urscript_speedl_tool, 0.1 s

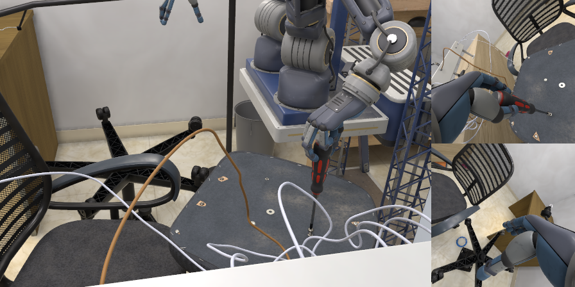R -89 337 1221, 0 100 0, -98 0 -18, 81, tips 13 -10 103, 18 89 104, 3 90 105, -11 90 102. L 192 428 689, -3 100 -3, 91 4 41, 21, tips 13 -20 104, 19 -53 105, 5 -55 105, -8 -36 47. Camera 1289, 0 51 86, 100 -1 0

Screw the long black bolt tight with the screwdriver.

speedl(in_tool([0.005, -0.001, 0.000, 0.00, 0.00, 0.00]), a=5) # right
rq_move(0) # right
set_thumb([0.000, 0.000, 0.000]) # right
set_index([0.000, 0.000, 0.000]) # right
set_middle([0.000, 0.000, 0.000]) # right
set_ring([0.000, 0.000, 0.000]) # right
speedl(in_tool([0.005, 0.009, 0.001, 0.01, 0.08, 2.15]), a=5) # left
rq_move(236) # left
set_thumb([0.000, 0.000, 0.000]) # left
set_index([0.000, 0.000, 0.000]) # left
set_middle([0.000, 0.000, 0.000]) # left
set_ring([0.000, 0.000, 0.000]) # left
